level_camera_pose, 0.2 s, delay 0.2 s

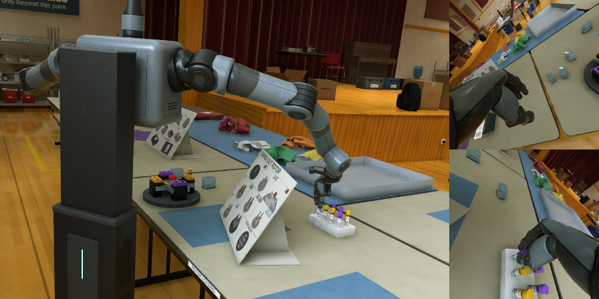R 403 540 1552, 0 100 0, -1 0 100, 9, tips 17 33 124, 24 58 125, 6 58 125, -13 40 66. L -410 336 1942, 0 100 0, -76 0 -65, 39, tips 17 -19 124, 26 -74 125, 6 -75 124, -13 -40 66. Base. Camera 1425, 2 23 97, 100 -8 0
R601635638500600500499500600009t500500500i500500500m500500500r500500500 L398584736500600500424500435039t500500500i500500500m500500500r500500500 B500500500

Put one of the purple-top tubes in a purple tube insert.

R601633638500600500499500600000t502516495i499493497m500495497r500500495 Lm500499500r500499499
